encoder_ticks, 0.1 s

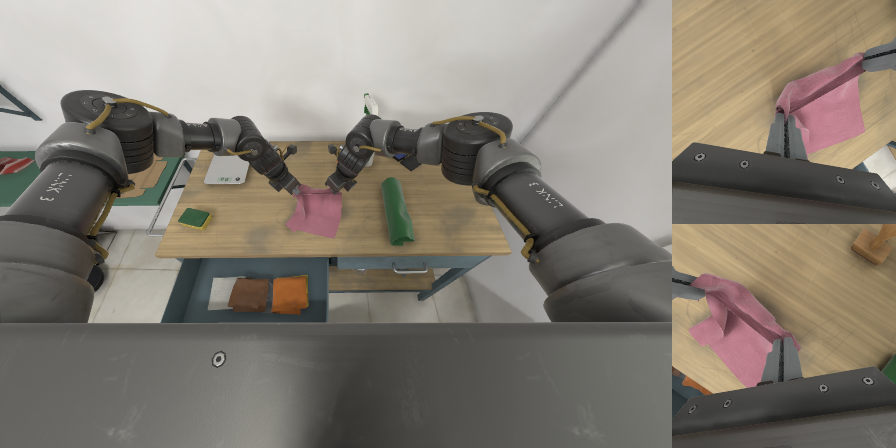R joints 79 3 -106 60 -51 -6 102, 638 0 948, 23 24 -94, 72 -70 0, 3. L joints 86 20 -120 75 -39 1 102, 636 144 947, 22 -25 -94, -73 -69 1, 3. Torso joints 893. Base. Head 0 59. Camera 119 0 1573, 52 0 -86, 0 -100 0
2946,2077,842,2735,1468,1980,3210,3,3023,2271,683,2902,1602,2056,3205,3,893,0,0,2048,2047,2718

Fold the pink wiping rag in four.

2938,2058,834,2679,1479,2002,3184,5,3015,2254,671,2857,1616,2077,3194,0,894,0,0,2048,2047,2718
